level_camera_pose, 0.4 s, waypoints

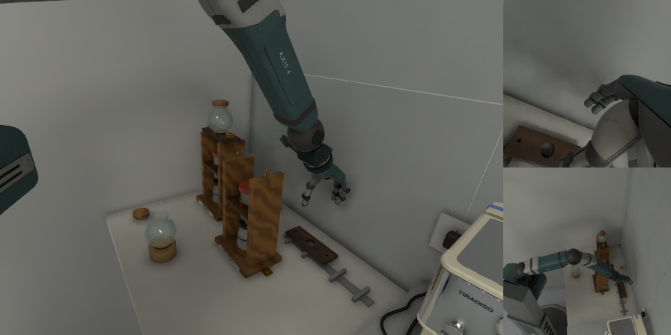R 199 369 626, -9 99 14, 93 4 36, 79, tips 16 -1 124, 21 94 125, 4 94 126. Base. Camera 540, 2 41 91, 100 -4 0
R550592407491599514593504536079t500500500i500500500m500500500 B500500500

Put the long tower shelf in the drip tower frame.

R550629406491599514593503536079t500499501i500501500
